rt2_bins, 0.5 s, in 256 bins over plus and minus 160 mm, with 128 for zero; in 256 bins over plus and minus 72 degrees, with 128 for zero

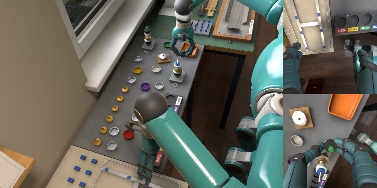R 485 -69 89, 0 0 -100, -86 -50 0, 20, tips 0 -19 146, 12 17 146, -12 18 147. L 331 459 175, 0 0 -100, 0 -100 0, 126, tips 0 75 145, 12 -74 147, -12 -74 147. Base. Camera 154 717 834, 39 -51 -77, -86 -50 -11

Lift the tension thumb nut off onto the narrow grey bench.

0 128 122 82 128 128 128 246 128 127 129 128 129 129 128 128 128 128 128 128 128 128 128 0 128 128 128 128 128 128 128 128 128 128 128 128
